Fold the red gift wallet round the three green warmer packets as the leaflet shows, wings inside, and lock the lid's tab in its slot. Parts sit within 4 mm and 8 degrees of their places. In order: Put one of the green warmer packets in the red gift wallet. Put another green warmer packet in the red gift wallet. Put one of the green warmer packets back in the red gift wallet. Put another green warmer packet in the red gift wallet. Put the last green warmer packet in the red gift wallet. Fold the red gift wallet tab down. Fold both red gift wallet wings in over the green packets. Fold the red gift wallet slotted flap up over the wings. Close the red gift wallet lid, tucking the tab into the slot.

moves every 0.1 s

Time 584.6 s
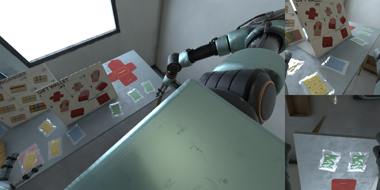C560 R538668355500600500427500432126t500425646i512574647m488574647e595557335 L362665253532512594595497468126t500575645i512426647m488426647e408617178

R501499499 L501499499
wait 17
R501499498500502500500t500501500i500499500m500499500 Lt500499500i500501500m500501500
R501501496500510500500t500509500i500491500m500491500 L501499500498498500500t500491500i500509500m500509500
R501503493501519501500t500512500i500488500m500488500e502503498 L503498501496497500500t500488500i500512500m500512500
R501505489501527501500t500511500i500489500m500489500e500500500 L506497501495495500500t500489500i500511500m500511500
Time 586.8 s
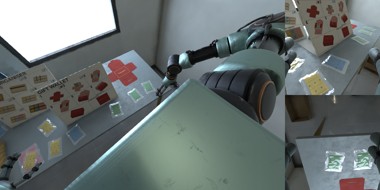C561 R538669353500600500416500446112t500435646i512564647m488564647e596559334 L362665253529515594596496471113t500566646i512436647m488436647e410617175

R502505488501532501500t500508499i500490499m500490499e501501499 L506496502494494500500t500491500i500511500m500511500
R501506488501535501500t500507500i500489500m500489500e508512490 L507496503493493499500t500493500i500511500m500511500
R501506488501536502500t500506500i500489500m500489500e514522482 L508495503492493499500t500494500i500511500m500511500
R500506489501535502500t500506500i500488500m500488500e514527478 L509496503492492500500t500494500i500511500m500511500
R499505489501535502500t500507500i500489497m500489497e512526479 L509495504491491500500t500494499i500511497m500511497
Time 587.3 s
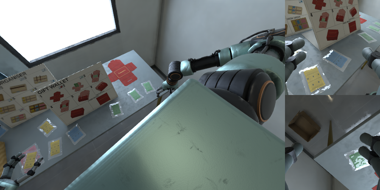C560 R538672348498600503400498506086t500445646i512548647m488548647e600566329 L366664255517528594599492485087t500555646i512451647m488451647e416615162

R498506490501534502500t500508500i500489493m500489493e509524481 L509496504491491499500t500493499i500511493m500511493
R497506490501535502500t500508500i500488487m500488487e508522481 L509495504491492499500t500492500i500512488m500512488
R497505490501535503500t500508497i500488486m500488486e506520482 L508496504492492499500t500491498i500512486m500512486
R497504490501535503500t500509494i500489490m500489490e505519482 L509495505491492500500t500491495i500511490m500511490
R497504491501535503500t500509491i500490495m500490495e504520482 L509495505491491500500t500491491i500504495m500504495
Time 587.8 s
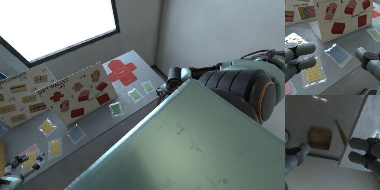C560 R536675343496600506423493564055t500457642i512529631m488529631e604577319 L370662258503544590599490501055t500542643i512470631m488470631e420612152

R496504491500535503500t500511488i500490499m500490499 L509495504491491500500t500490488i500503498m500503498
R495503491500534503500t500511489i500495500m500495500 L509496504491492499500t500489489
R495503492501535503500t500509492i500495500m500495500 L509495505491492499500t500491496i500503499m500503499
R496503492501534504500t500507497i500497500m500497500 L508496505492492499500t500494503i500508498m500508498
R495502492501535504500t500506499i500497500m500497500 L508496505491491499500t500504503i500501500m500501500
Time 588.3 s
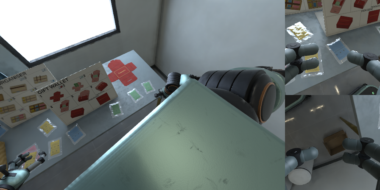C560 R533677340495599509475490596032t500472629i512521631m488521631e605587310 L374661261491557581598490518037t500529634i512475629m488475629e423611149

R495502492501535504500t500505500 L509496505491491499500t500501497i500499501m500499501
R494501493501535504500 L509495505491491499500t500500495
R495501493500534505500t500505499i500497499m500497499 L508495504491492500500t500497496
R495501493500534505500t500503500i500499500m500499500 L507496505491492500500i500503499m500503499
R495500494501534505500t500503499i500498499m500498499 L507496505491491499500i500499500m500499500
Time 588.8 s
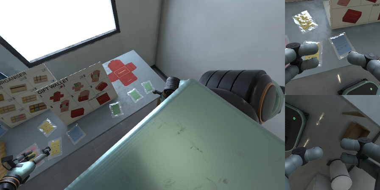C560 R530678336494599513537490592023t500478629i512519630m488519630e604595300 L377659264480570569594493534039t500529630i512474630m488474630e429617154

R494500494501535505500t500506497i500495498m500495498 L508496505491491499500i500499500m500499500
R494499494500535505500t500501500i500501500m500501500 L508496505491492499500
R495499494500534506500t500500501i500502501m500502501 L507496505491493500500
R495499494501535506500 L506497504492493500500
R495499494501534506500 L506497503493494499500
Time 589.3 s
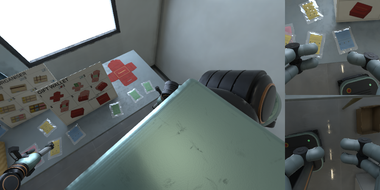C560 R527678333494598518585495552022t500480629i512519631m488519630e601602291 L381658266472579554588498548040t500529630i512472631m488472631e439627167

R495498495501529505500 L505497502495495499500
R496498496500523504500 L504498502496496500500
R498499498500513502500
L501499500
hold
R500499499
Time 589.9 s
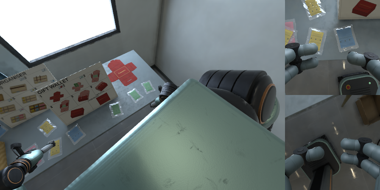C560 R526678333495598520596499527023t500480629i512519631m488519631e599607286 L382657266470582549586500551040t500529630i512472631m488472631e444630175

hold
hold
R500499498
hold
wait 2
B500497502
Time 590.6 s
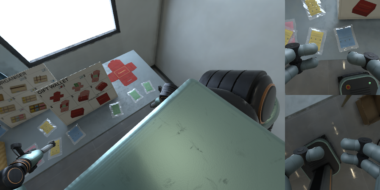C560 R526678332495598520596499527023t500480629i512519631m488519631e599607285 L382657266470582549586500551040t500529630i512472631m488472631e444630175

B500490509
R501499500 L501499499 B500479518
B501467528
B502457536
B503447544
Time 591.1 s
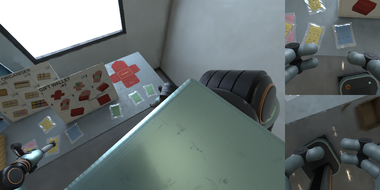C560 R526677333495598520596499527023t500480629i512519631m488519631e598606283 L383657267470582549586500551040t500529630i512472631m488472631e442630175

B503440550
B503435555
B504431559
B504430559
B504433557
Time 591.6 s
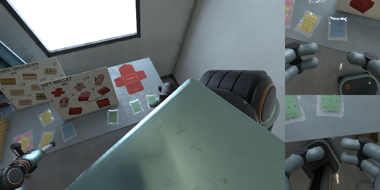C560 R526678332495598520596499527023t500480629i512519631m488519631e597607281 L382657266470582549586500551040t500529630i512472631m488472631e440630174

B504434557
B504439552
B503443548
B502451541
B501462533
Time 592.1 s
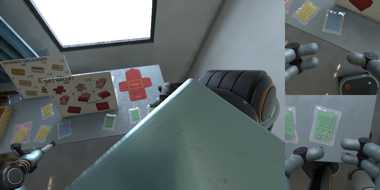C561 R525678332495598520596500527023t500480629i512519631m488519631e597606282 L382657266470582549586501551040t500529630i512472631m488472631e441630173

B501473524
B501484514
hold
hold
hold
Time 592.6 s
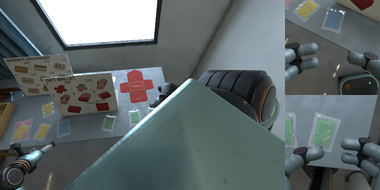C560 R526678332495598520596499527023t500480629i512519631m488519631e599607285 L382657266470582549586500551040t500529630i512472631m488472631e444630174

hold
hold
hold
hold
hold
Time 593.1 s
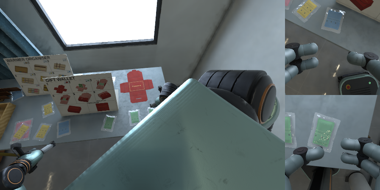C561 R526678332495598520596500527023t500480629i512519631m488519631e598606285 L382657266470582549586500551040t500529630i512472631m488472631e444630175

hold
R500500499 L500501499
R500506499e500506500 L500506499e500506500
R500514500e500515500 L501514499e500515500
R500521500e499522499 L501521499e500521500
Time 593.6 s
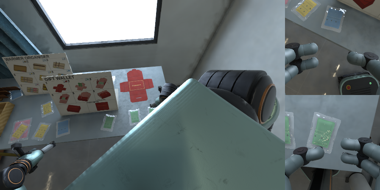C560 R526678332495598520596500527023t500480629i512519631m488519631e598606285 L382658266470582549586500551040t500529630i512472631m488472631e444629175

R500526499e497526495 L500526499e502523500
R500525499e498525496 L500525499e501522500
R500522499e500522499 L500523499e501522500
R500520499e500521500 L500520500e500521500
R501521499e500521500 L500520500e500521500
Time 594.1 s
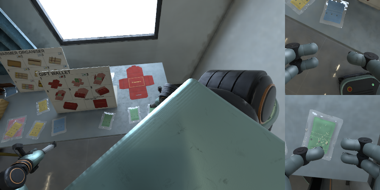C560 R526679332495598520596499527023t500480629i512519631m488519631e598607284 L382659266470582549586500551040t500529630i512472631m488472631e445629175

R501519500e501520502 L500518500e499521500
R500512500e504515507 L500512499e497520500
hold
hold
hold
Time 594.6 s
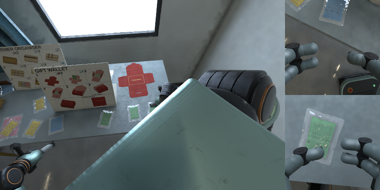C560 R526677332495598520596499527023t500480629i512519631m488519631e599606286 L382657266470582549586500551040t500529630i512472631m488472631e444630175

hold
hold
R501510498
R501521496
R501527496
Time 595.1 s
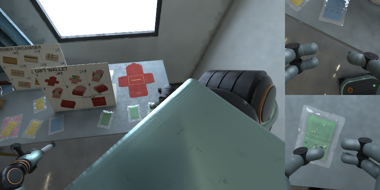C560 R526683331495598520596499527023t500480629i512519631m488519631e597609281 L382657266470582549586500551040t500529630i512472631m488472631e444630175

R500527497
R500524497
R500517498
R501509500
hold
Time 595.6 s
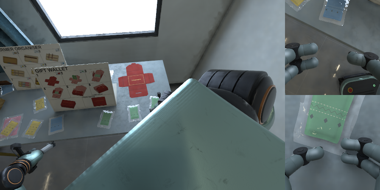C560 R526693331495598520596499527023t500480629i512519631m488519631e591615274 L382657266470582549586500551040t500529630i512472631m488472631e444630175

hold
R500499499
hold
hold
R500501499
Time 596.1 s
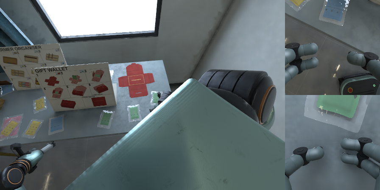C560 R526693331495598520596499527023t500480629i512519631m488519631e591615274 L382657266470582549586500551040t500529630i512472631m488472631e444630175

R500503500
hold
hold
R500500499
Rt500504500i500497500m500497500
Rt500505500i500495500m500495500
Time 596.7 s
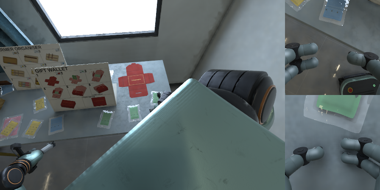C560 R526694331495598520596499527022t500480629i512519631m488519631e590615273 L382657266470582549586500551040t500529630i512472631m488472631e444630175

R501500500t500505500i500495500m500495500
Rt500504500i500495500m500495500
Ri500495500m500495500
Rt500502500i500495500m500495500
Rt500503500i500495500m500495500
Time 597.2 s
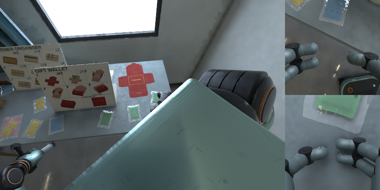C560 R526694331495598520596499527009t500486629i512512631m488512631e590615273 L382657266470582549586500551040t500529630i512472631m488472631e444630175

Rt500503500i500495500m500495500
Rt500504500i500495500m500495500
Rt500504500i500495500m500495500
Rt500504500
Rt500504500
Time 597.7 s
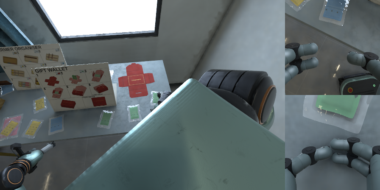C560 R526694331495598520596499527000t500491630i512505631m488505631e590615273 L382657266470582549586500551040t500529630i512472631m488472631e444630175

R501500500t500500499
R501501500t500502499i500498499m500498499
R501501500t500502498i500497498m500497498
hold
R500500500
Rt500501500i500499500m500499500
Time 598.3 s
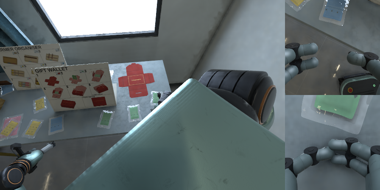C560 R526695331495598520596499527000t500493628i512503630m488503630e590615273 L382657266470582549586500551040t500529630i512472631m488472631e444630175

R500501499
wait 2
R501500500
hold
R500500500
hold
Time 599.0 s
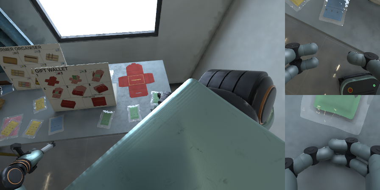C560 R526695332495598520596499527000t500493629i512503630m488503630e590615273 L382657266470582549586500551040t500529630i512472631m488472631e444630175

hold
hold
R502489501t500500499i500501500m500501500
R503479505t500495500i500507500m500507500
R506475518501499501500t500488502i500514500m500514500 L501499500
R509477531t500487501i500515500m500515500
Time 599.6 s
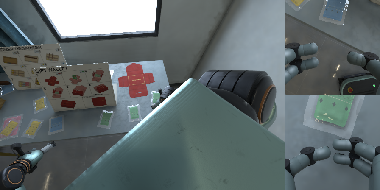C560 R528687337494598521596500528008t500486630i512511630m488511630e595611281 L382657266470582549586500551040t500529630i512472631m488472631e444630175

R511483540
R511488543
R509492535
R507494525500499500500
R503496512i500501500m500501500
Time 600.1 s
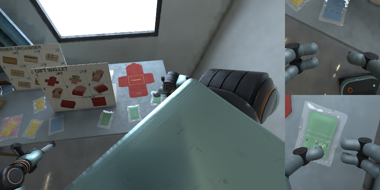C561 R533683354494598520596500529023t500479630i512519630m488519630e600598303 L382657266470582549586500551040t500529630i512472631m488472631e444630175

hold
hold
hold
R501508498
R501516498
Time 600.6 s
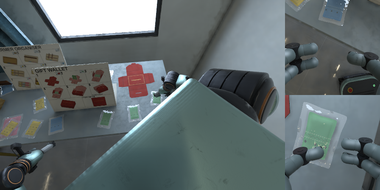C560 R533685354494598520596500529024t500479630i512520630m488520630e600599303 L382657266470582549586500551040t500529630i512472631m488472631e444630175

R501521498500501500500
R500521498
R500519498
R500513499
R500507499
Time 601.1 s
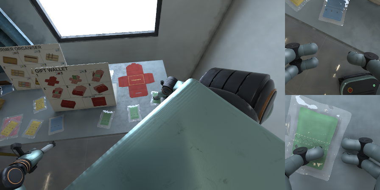C560 R533694354494598520596500528024t500479630i512520630m488520630e594609296 L382657266470582549586500551040t500529630i512472631m488472631e444630175

hold
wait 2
R501500499
R501502499
R500503499
hold
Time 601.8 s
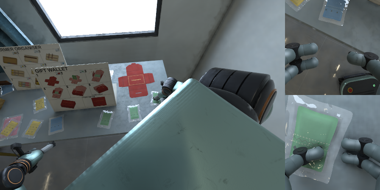C560 R533695354494598520596500528023t500479629i512520630m488520630e593610295 L382657266470582549586500551040t500529630i512472631m488472631e444630175

hold
Rm500500501
Rt500505500i500495500m500496501
R501500500
Ri500495500m500496500
Rt500503500i500495500m500495500
